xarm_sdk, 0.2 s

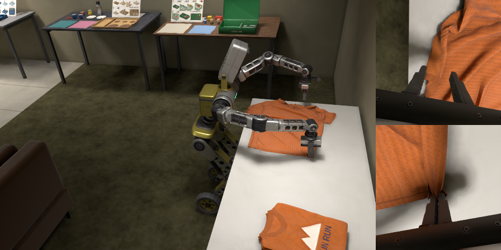R 611 -268 809, 10 0 -99, 99 0 10, 3. L 557 283 882, 5 1 -100, -10 -99 -1, 46. Base. Camera 477 -1894 2133, -29 77 -57, 95 30 -9
right.set_servo_cartesian([611.4, -268.1, 809.3, 174.1, -0.1, 90.0])
right.set_gripper_position(24)
left.set_servo_cartesian([556.9, 283.1, 881.7, -179.4, -2.9, -5.7])
left.set_gripper_position(359)
base.move(0.0, 0.0, 0.0)

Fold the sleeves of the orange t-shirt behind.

right.set_servo_cartesian([611.5, -268.1, 808.8, 174.1, -0.1, 90.0])
right.set_gripper_position(0)
left.set_servo_cartesian([559.3, 277.8, 871.7, -179.9, -2.9, -0.2])
base.move(-0.1, 0.0, 0.0)
